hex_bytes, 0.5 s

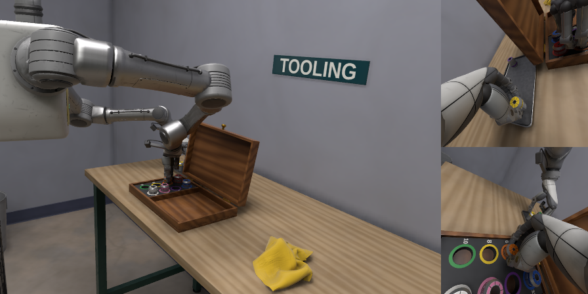R -173 487 1309, 0 100 0, -7 0 100, 24, tips 15 29 134, 26 70 136, 7 69 136, -11 47 60. L -149 494 1527, 0 100 -1, -95 0 31, 24, tips 15 -30 134, 26 -70 135, 7 -70 135, -11 -44 67. Base. Camera 534, 2 26 97, 100 -7 0

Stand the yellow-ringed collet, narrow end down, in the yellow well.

800800800800800800E988008008008008008007FC8118088008008008027FC5E6800800800E9D7F784E8247FD7DB7FE8067D98098007ED7C1800800800
